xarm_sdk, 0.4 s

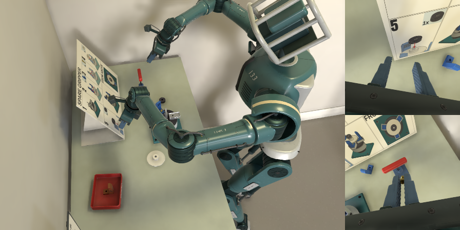R 564 -174 1060, 51 5 -86, 11 -99 1, 9. L 609 142 972, 41 -3 -91, -8 -100 0, 41. Base. Camera 249 908 2006, 12 -63 -77, -98 -18 -1
right.set_servo_cartesian([564.0, -173.6, 1059.7, 179.6, -31.0, 6.4])
right.set_gripper_position(66)
left.set_servo_cartesian([609.3, 142.1, 972.2, -179.9, -24.2, -4.6])
left.set_gripper_position(313)
base.move(0.0, 0.0, 0.0)

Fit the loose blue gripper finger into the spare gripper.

right.set_servo_cartesian([563.9, -173.6, 1059.9, 179.6, -31.0, 6.4])
right.set_gripper_position(0)
left.set_servo_cartesian([615.6, 27.7, 968.2, -180.7, -24.3, -13.9])
base.move(-0.2, -0.1, 0.0)
